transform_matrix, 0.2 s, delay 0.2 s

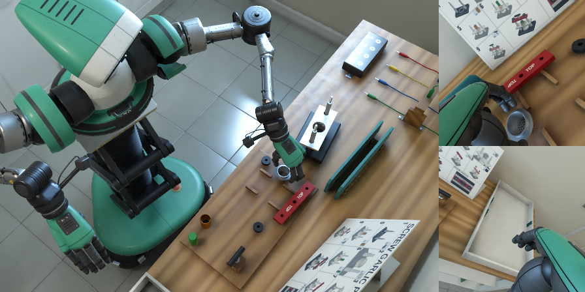R 457 -299 1168, 0 0 -100, 100 0 0, 96, tips 15 -12 123, 21 106 124, 4 106 125, -13 107 122, -28 104 102. L 549 280 930, -1 0 -100, -100 -3 1, 54, tips 15 -12 124, 24 -80 125, 6 -81 126, -10 -40 66, -21 -39 60. Base. Camera 935 -289 2223, -39 32 -86, 65 76 -2
right matrix: 0.000 1.000 0.000 0.457 1.000 0.000 0.000 -0.299 0.000 0.000 -1.000 1.168; gripper: 0.096; thumb: 0.015 -0.012 0.123; index: 0.021 0.106 0.124; middle: 0.004 0.106 0.125; ring: -0.013 0.107 0.122; little: -0.028 0.104 0.102
left matrix: 0.034 -0.999 -0.008 0.549 -0.999 -0.034 -0.004 0.280 0.004 0.008 -1.000 0.930; gripper: 0.054; thumb: 0.015 -0.012 0.124; index: 0.024 -0.080 0.125; middle: 0.006 -0.081 0.126; ring: -0.010 -0.040 0.066; little: -0.021 -0.039 0.060
base: 0.000 0.000 0.000

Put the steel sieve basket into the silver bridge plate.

left matrix: 0.038 -0.999 -0.004 0.549 -0.999 -0.038 -0.006 0.280 0.006 0.004 -1.000 0.930; gripper: 0.040; thumb: 0.015 -0.018 0.124; index: 0.024 -0.072 0.126; middle: 0.006 -0.071 0.126
